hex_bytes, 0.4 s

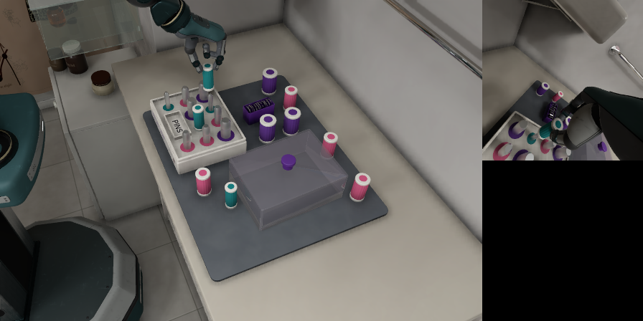R -66 593 785, 0 100 0, 97 0 25, 10, tips 15 29 124, 16 63 125, 7 44 63. Base. Camera 773, 1 76 65, 100 -1 0

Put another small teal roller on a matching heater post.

7EF806883800800800FFF800800800800800800800800800800800800
